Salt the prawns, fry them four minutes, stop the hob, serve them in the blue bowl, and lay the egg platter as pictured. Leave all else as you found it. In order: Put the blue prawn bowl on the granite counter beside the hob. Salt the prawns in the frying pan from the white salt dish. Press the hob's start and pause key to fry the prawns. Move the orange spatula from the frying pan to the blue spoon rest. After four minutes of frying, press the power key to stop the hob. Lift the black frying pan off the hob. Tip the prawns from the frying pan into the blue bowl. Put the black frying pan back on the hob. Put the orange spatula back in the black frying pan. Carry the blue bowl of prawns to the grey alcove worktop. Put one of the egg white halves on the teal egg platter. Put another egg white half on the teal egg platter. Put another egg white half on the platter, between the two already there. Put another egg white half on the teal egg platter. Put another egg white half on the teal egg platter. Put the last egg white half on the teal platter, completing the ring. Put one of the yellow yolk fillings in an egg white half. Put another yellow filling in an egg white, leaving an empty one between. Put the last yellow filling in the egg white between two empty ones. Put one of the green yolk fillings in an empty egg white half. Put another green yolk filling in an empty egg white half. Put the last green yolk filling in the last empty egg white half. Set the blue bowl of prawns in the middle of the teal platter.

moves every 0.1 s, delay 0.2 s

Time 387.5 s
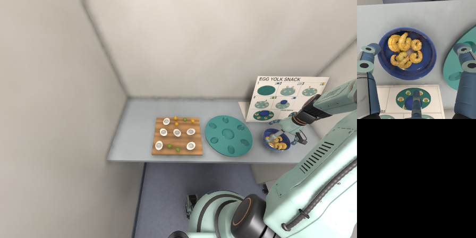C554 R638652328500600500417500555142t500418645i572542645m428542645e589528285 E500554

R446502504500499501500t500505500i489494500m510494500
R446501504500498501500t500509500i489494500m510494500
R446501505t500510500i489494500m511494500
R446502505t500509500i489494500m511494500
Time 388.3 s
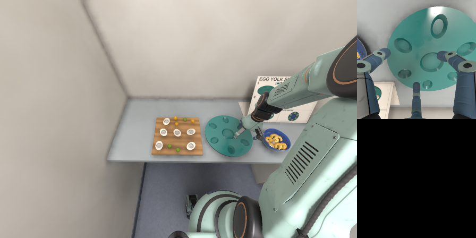C554 R588651332501600500415501552094t500438647i544526646m455526647e566519283 E500554

R446501505t500510500i497498500m504498500
R446501505500499501500t500510500m502499500
R446502505500499501500t500503500m501499500
R445502505t500505499i491495498m509495498
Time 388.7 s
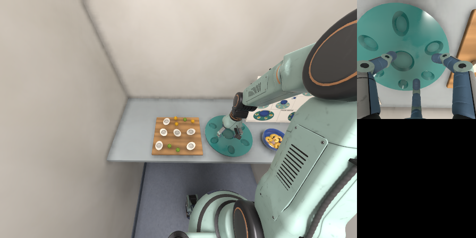C554 R564652334501600500414501551073t500450647i536521646m463521647e556518284 E500554

R445502505500499502500t500505500i499500500m501500500
R445502505500498502500t500506499i495497499m506497499
R445502505t500503500i504502501m496502501
R445501505500499501500
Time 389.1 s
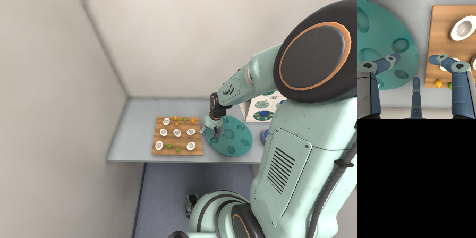C554 R544652336501600500413501550062t500456647i532518646m468518646e547519285 E500554

R445501505500499501500
R445502505500499501500
R448502505500499501500
R456502504500499501500
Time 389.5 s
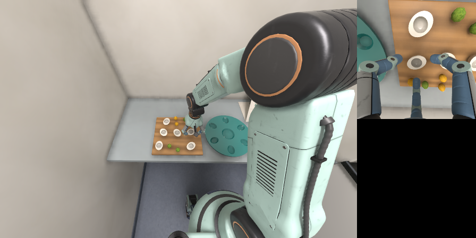C554 R517653338501600500412501548063t500460646i534520646m466520647e536522288 E500554

R467501502
R482500502500499501500
hold
R500500500
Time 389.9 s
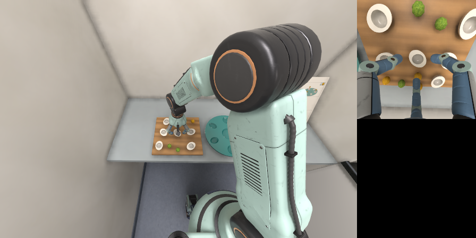C554 R497654340501600500412501547064t500460646i535520647m465520647e527526290 E500554

hold
R500502500
R504512502
R507523504
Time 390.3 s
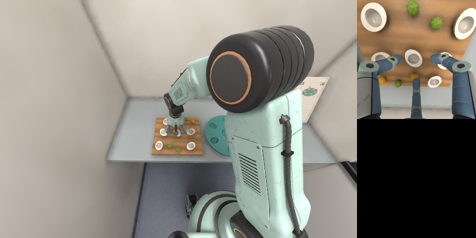C554 R496654340500600500411500546064t500460646i535520647m465520647e526526290 E500554

R506526503
R503523502
R501514500
hold
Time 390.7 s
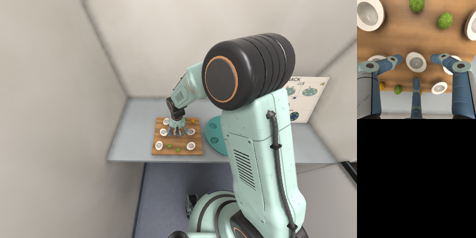C554 R498662341500600500411500546064t500460646i535520647m465520647e525530294 E500554

hold
Rt500506500i495497500m505497500
Rt500512500i490494500m511494500
R500501500t500512500i490494500
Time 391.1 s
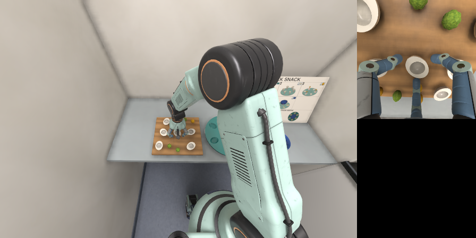C554 R498665341500600500411500546064t500460646i535520647m465520647e524532296 E500554

Rt500502500i499499500m502499500
Rt500503499i495497498m505497498
Rt500505498i493496497m507496497
Ri492496498
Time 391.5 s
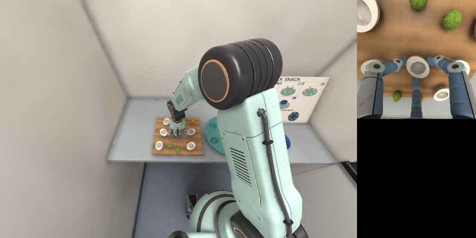C554 R498665341500600500411500546045t500471647i527516647m473515647e524532296 E500554

hold
hold
R500482501
R504467502
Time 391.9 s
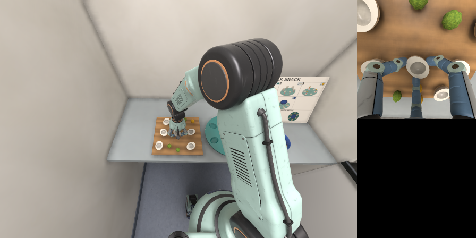C554 R498665341500600500411500546042t500472646i526515646m475514646e524532296 E500554

R520470504500497500500
R536481509500493500500
R545491513500492500500
R549497514500492499500
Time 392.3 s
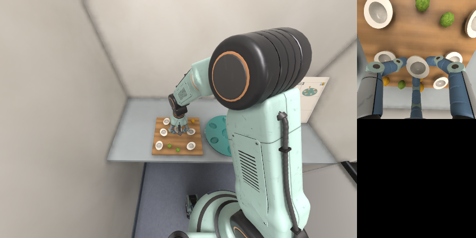C554 R502655342500600501410500544042t500472646i526515646m475514646e529527292 E500554

R550499513500491499500
R551500513500491499500
R551500513500492499500
R550501514500492499500
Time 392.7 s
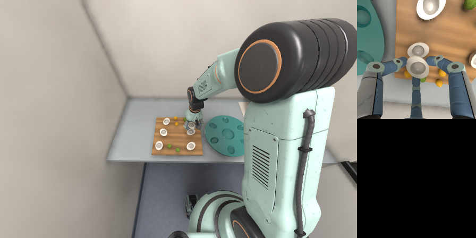C554 R523653347500600500405499532042t500472646i526515646m475514646e539525292 E500554

R549504514500492499500
R547508512500493499500
R537514510500496499500
R525517507
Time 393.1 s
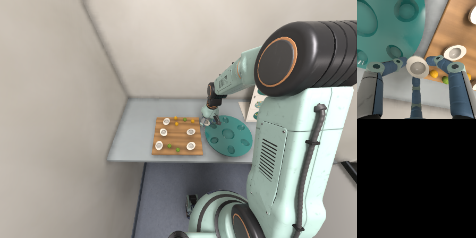C554 R545653353499600500402499520042t500472646i526515646m475514646e549526295 E500554

R513512504
R504504501i494496498m507498499
hold
hold
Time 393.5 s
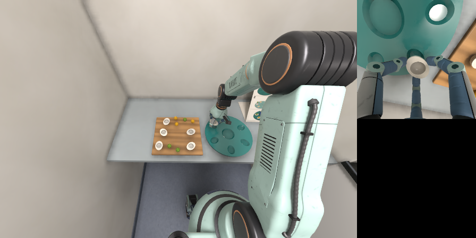C554 R557659356500600500401500516042t500472646i526515646m475514646e554530300 E500554

R502507499
R503515499500499500500
R502516499
R501513500t500503499i495497498m505498498
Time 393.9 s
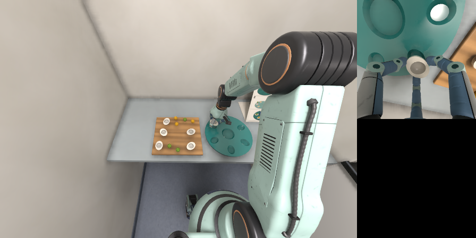C554 R558660356500600500401500516042t500472646i526514646m475515647e554531301 E500554

R501508500t500501500i498499500m502499500
Rt500499500i501501500m499501500
R500501500t500497500i503502500m497502500
Rt500495500i504502500m496503500
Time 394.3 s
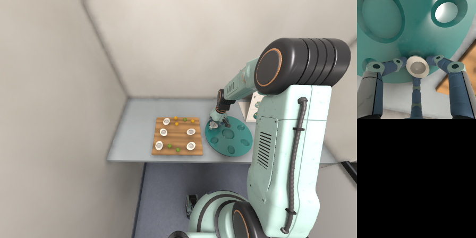C554 R558666356500600500401500516043t500471646i527514646m475515647e555534304 E500554

Rt500493500i505503500m494503500
Ri503502500
hold
Ri500501500
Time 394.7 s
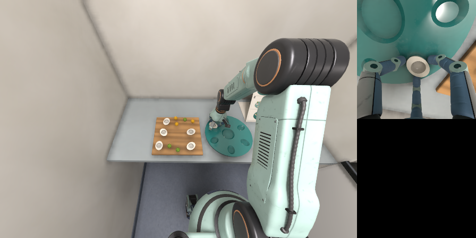C554 R558666356500600500401500516053t500466646i531517647m471517647e555534304 E500554

hold
hold
R499482500
R494466500t500497501i503502500m498502500
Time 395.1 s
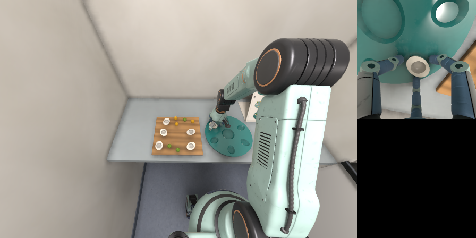C554 R558666356500600500401500516058t500463646i532518647m468518647e555534304 E500554

R476469501500501500500
R458482503500502500500
R449492505500502500500t500499500
R447498504500502501500m499500500
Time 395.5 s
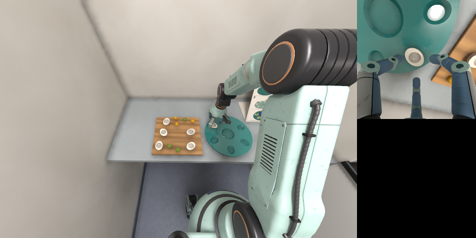C554 R553656357500600500401500516062t500461647i534520647m467520647e552529299 E500554

R447500504500503501500
R446500504
R445499504500502501500
R445500504500502501500
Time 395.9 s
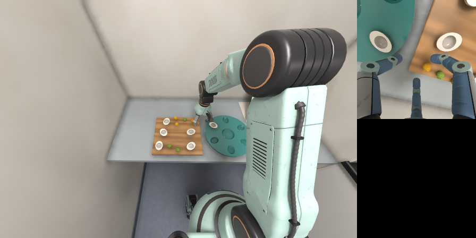C554 R531654358500600500402500520064t500460647i535520647m466520647e542529298 E500554

R447500504500502501500
R447500503500502501500
R447499503500502501500
R448499504500502501500
